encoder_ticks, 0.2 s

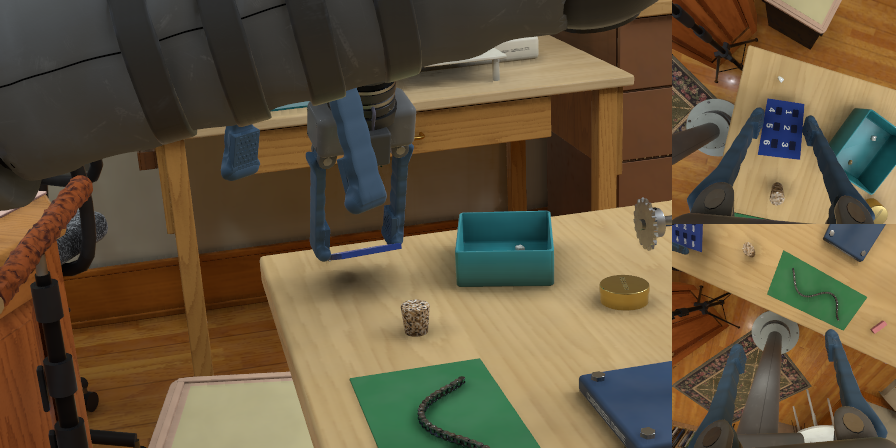R joints 101 38 -84 122 -116 119 -142, 400 -115 215, 0 0 -100, 12 -99 0, 124. L joints 83 15 -89 76 112 -122 -9, 612 100 52, 10 28 -95, 93 -36 -1, 62. Camera -53 -780 468, 55 76 -34, 79 -61 -8
3200,2478,1095,3432,733,3399,433,124,2987,2218,1034,2910,3327,656,1951,62

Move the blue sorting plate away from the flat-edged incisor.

3200,2479,1096,3433,733,3399,434,124,3005,2175,964,2933,3304,608,2019,56
